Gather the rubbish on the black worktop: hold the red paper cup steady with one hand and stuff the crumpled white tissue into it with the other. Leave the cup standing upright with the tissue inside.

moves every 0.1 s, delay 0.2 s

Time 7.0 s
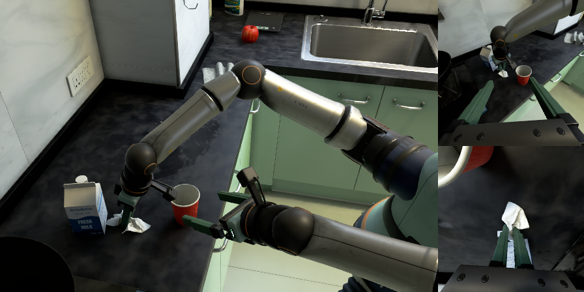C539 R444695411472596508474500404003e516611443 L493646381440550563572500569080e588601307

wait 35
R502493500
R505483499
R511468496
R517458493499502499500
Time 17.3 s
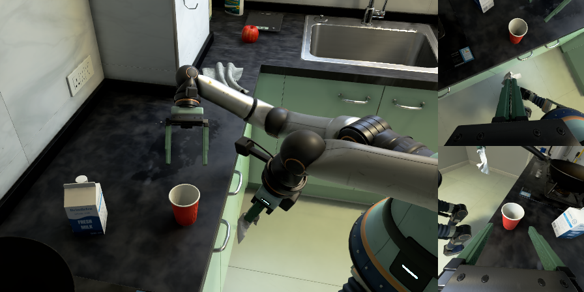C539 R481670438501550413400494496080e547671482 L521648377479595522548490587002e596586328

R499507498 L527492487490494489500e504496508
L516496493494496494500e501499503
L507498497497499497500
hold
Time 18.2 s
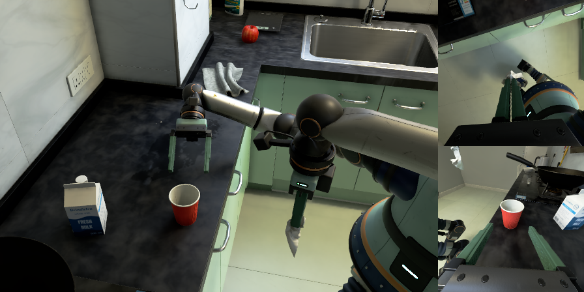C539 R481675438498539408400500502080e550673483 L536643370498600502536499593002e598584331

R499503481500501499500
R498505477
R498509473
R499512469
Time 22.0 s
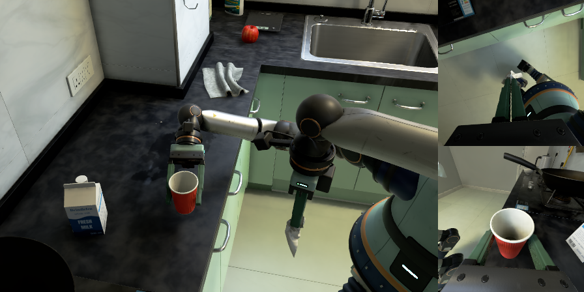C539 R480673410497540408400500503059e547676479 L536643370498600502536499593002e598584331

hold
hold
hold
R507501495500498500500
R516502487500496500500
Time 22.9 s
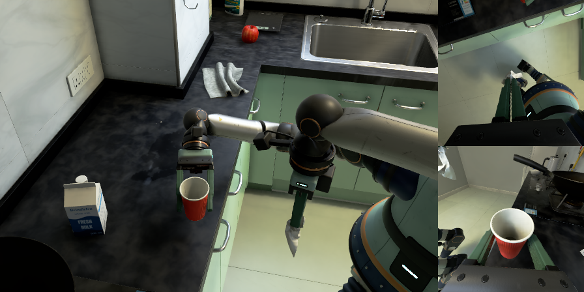C539 R495674398509540409400500491058e550679478 L536643370498600502536499593002e598584331

R550505462499487500500
R551504461500486500500
R552504461500486500500
R550504463500487500500
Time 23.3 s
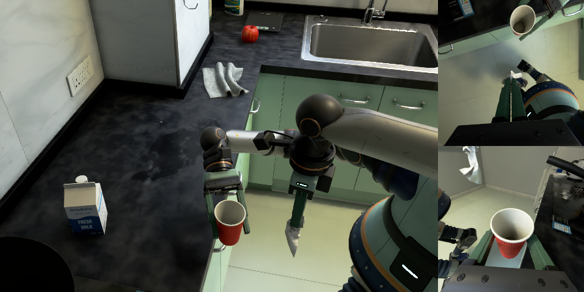C539 R515676384525540412404500473058e551683476 L536643370498600502536499593002e598584331

R548504464499488500500
R543504467499489501500
R533503475500492500500
R520502484500495500500
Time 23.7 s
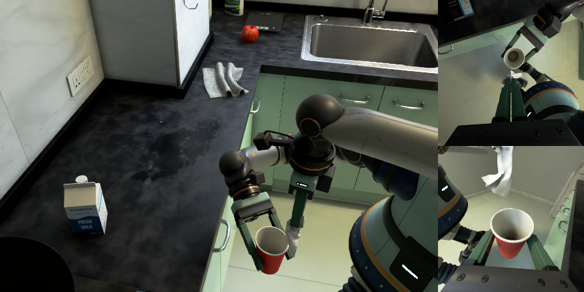C539 R536678369540539417410500456058e548685472 L536643370498600502536499593002e598584331

R509501492
R503500498500499500500
R500500500
hold
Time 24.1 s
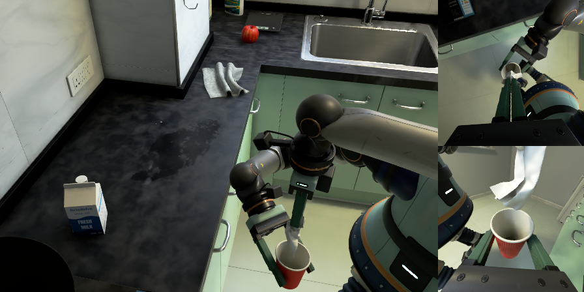C539 R542678365544539419412500452058e546686470 L536643370498600502536499593002e598584331

L500501500
L499507500
L499515500
L499524499
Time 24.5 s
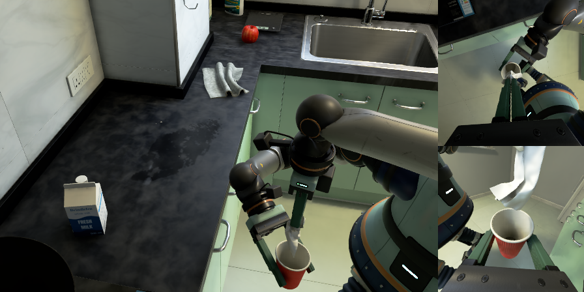C539 R542679365544539419412500452058e546686469 L536645370498600502536499593002e597584330

L499531499501499500500
L501533499
L503531499e492508490
L505529499
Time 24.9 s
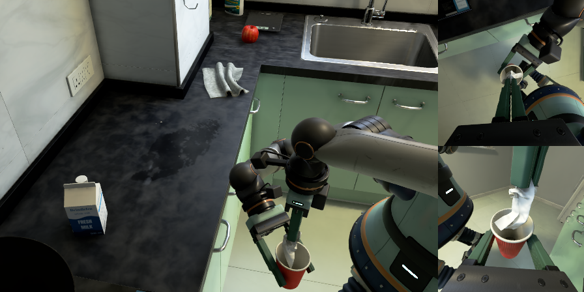C539 R542679365544539419412500452058e546686469 L536658370499600503536498593002e595586328

L505529498
L503529499
L501529499e489513493
L501529500e488514493
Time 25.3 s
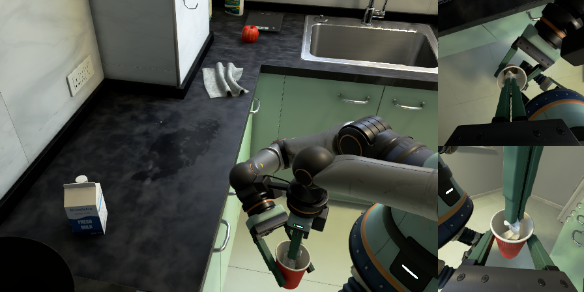C539 R542679365544539419412500452058e546686469 L538671369498600503536498593002e592589325

L500527500e489514494
L500523500e489514494
L500518500500500500511e492511496
L500508500500500500500
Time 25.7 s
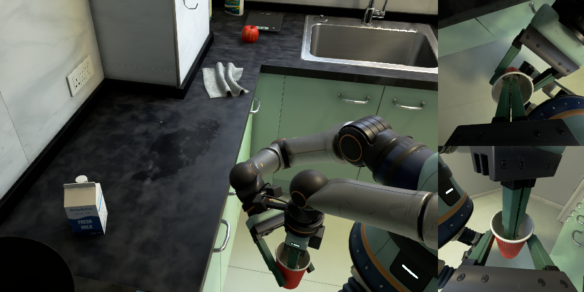C539 R542679365544539419412500452058e546686469 L538682369499600503536498593002e587596322

L500502500
hold
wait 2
L500494500
L500487500
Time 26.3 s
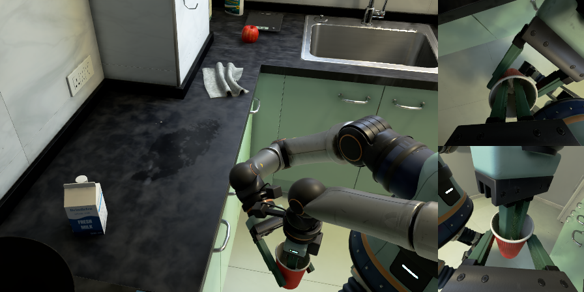C539 R542679365544539419412500452058e546686469 L538684369499600503536498593013e586597322

L500478500
L500472500
L500468501
L500466501
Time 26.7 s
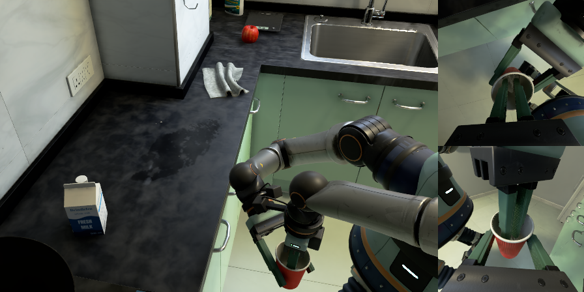C539 R542679365544539419412500452058e546686469 L538675369499600503536498593013e589594321

L501465500
L501466500
L500472501
L500482501
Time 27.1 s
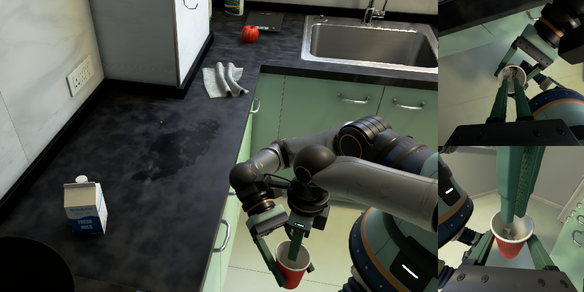C539 R542679365544539419412500452058e546686469 L538662369499600503536498593013e592590321

L500492500
hold
hold
R493499505500502500500 L504498496500500500540
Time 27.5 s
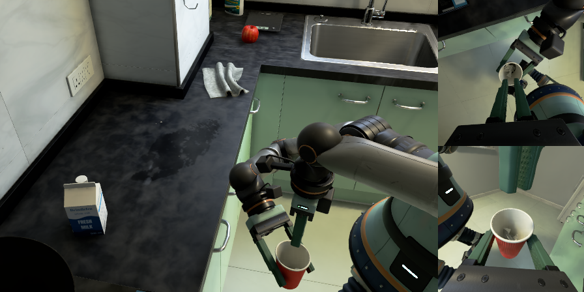C539 R542679365544539419412500452058e546686469 L538655369499600503536498593013e593589322

R485499512500504500500 L510495491500500500540
R473498521500507500500 L516491485500500500540
R461498529500510500500 L521489480500500500540e520486481
R454498535500511500500 L523488478500500500540
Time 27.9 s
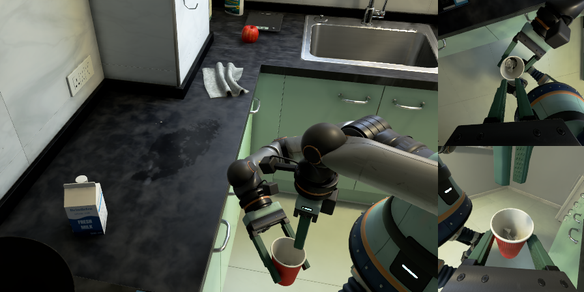C539 R535678370539539417410500457058e548685473 L542653366499600503536498593031e596586317

R451497537500512500500 L523489478500500500540
R450496538501513500500 L519491483
R451497538501513499500 L512494489499500499500
R450497538500513499500 L506497494
